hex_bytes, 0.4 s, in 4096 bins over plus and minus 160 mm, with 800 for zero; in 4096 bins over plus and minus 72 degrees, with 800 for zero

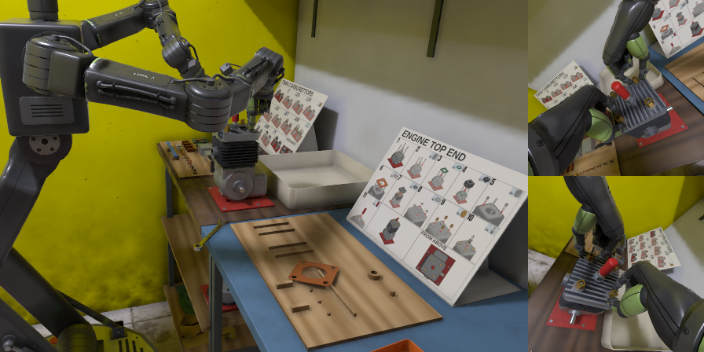R -23 319 1263, -5 100 6, -13 -7 99, 7, tips 15 32 124, 15 63 126, 7 45 63, -10 42 56, -22 41 51. L -117 319 1306, 8 100 -1, -91 7 -40, 10, tips 16 -29 125, 15 -64 126, 7 -44 67, -10 -41 59, -22 -40 54. Base. Camera 559, 2 35 94, 100 -4 0

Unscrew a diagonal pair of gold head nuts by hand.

80A8068037CD7C6BC2EC67FE7F08018008008008017EC82F8037EE82D7FE7EC8127F880580180785DBD1E9D7FC7EE7FF7FF8107FF7F580684180280282D7FC80180F800800800
